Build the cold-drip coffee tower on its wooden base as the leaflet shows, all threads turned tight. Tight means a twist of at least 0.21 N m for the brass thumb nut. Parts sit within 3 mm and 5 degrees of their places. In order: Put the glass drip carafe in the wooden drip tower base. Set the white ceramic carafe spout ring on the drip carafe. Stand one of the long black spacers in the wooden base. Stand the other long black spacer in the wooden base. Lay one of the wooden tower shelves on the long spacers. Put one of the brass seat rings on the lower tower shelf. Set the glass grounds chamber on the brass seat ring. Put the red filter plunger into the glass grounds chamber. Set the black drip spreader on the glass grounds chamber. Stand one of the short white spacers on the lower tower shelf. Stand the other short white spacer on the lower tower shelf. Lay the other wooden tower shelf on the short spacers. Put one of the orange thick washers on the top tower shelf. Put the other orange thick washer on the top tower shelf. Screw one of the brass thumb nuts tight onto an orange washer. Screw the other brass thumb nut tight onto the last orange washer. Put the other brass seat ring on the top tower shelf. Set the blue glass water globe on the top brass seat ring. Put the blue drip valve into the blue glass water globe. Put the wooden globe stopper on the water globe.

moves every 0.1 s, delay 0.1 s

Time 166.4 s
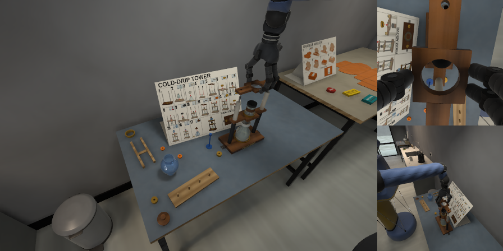C543 R579600421499600500547500412070t500453676i515546678m485546678e644497335 E490543

hold
hold
R499501498500501499500
R500505498
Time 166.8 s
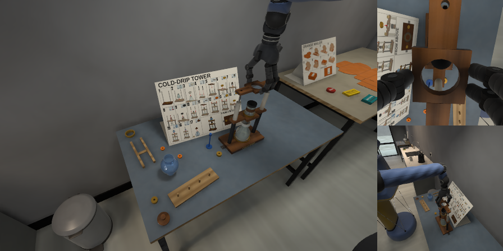C543 R579601421500600500547500412070t500453676i515546678m485546678e644497336 E490543

R500506498500500499500
R499504498
hold
hold
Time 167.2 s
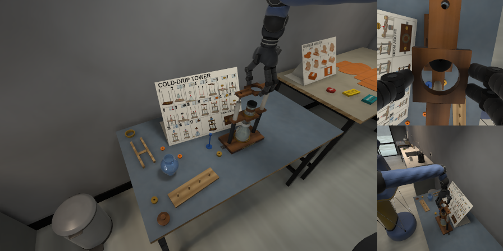C543 R579603421501600500547499412070t500453676i515546678m485546678e644498336 E490543

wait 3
R499499499
R499500499
R499501499
R500502498
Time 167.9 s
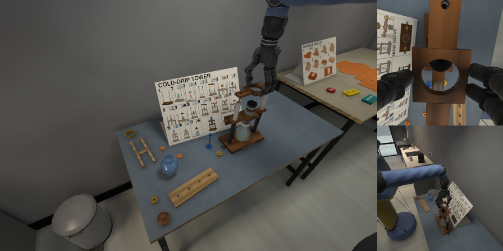C543 R579604421501600500547499412070t500453676i515546678m485546678e644498336 E490543

R500502498
R499502499
hold
hold
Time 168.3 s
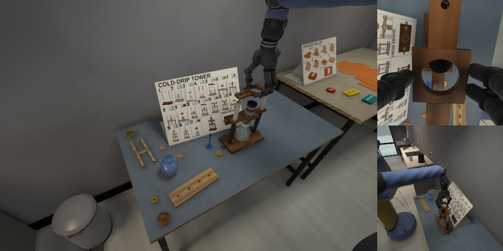C543 R580606421501600500547499412070t500453676i515546678m485546678e644499337 E490543

hold
hold
hold
R499503498
R499507498
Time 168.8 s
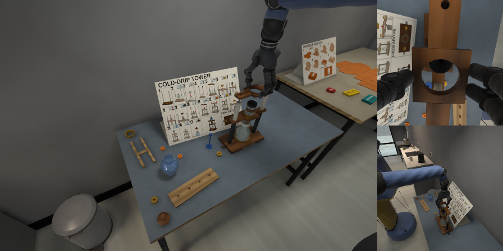C543 R579606421501600500547499412070t500453676i515546678m485546678e644499337 E490543

R499509499
R499510499
R499509498
R499507498
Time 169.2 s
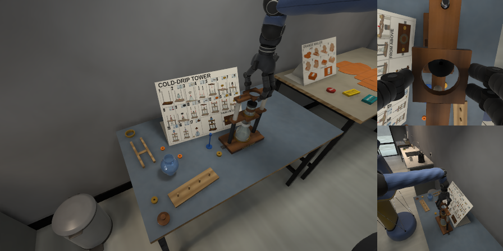C543 R579611421501600500547499412070t500453676i515546678m485546678e645502338 E490543

R499503498
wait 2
Rt500507499i500494499m500494499
Rt500501500i500500501m500499500
Rt500498500i500502500m500502500
Rt500497500i500503500m500503500
Rt500497500i500504500m500504500
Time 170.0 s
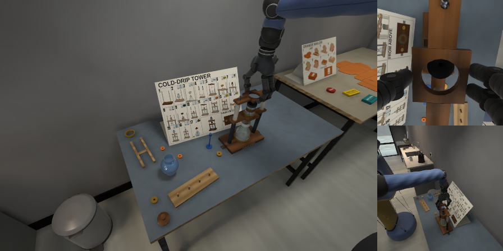C543 R579612421501600500547499412076t500450676i515549678m485549678e645502338 E490543

Rt500497500i500503500
Rm500502500
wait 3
R499494499e498497500
R499488499
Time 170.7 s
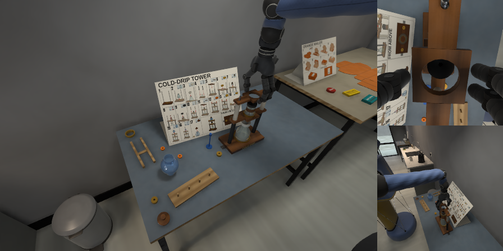C543 R579612421501600500547499412080t500448676i515551678m485551678e645501338 E490543

R499482499
R500482498
R500486498
R499492499
